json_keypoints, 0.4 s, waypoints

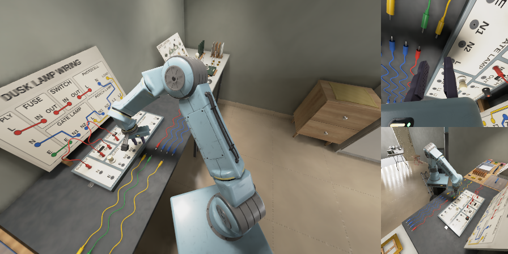R 451 328 110, -7 0 -100, 1 100 0, 27. Base. Camera 15 165 677, 63 -17 -76, -26 -97 0
{"arm": {"points": [459.4, 328.2, 229.8, 451.1, 304.1, 110.1, 451.7, 351.6, 109.9]}, "base": [0.0, 0.0, 0.000]}

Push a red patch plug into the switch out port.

{"arm": {"points": [513.8, 260.0, 211.5, 459.6, 250.0, 102.3, 472.3, 295.7, 102.1]}, "base": [-0.2, -0.1, 0.000]}
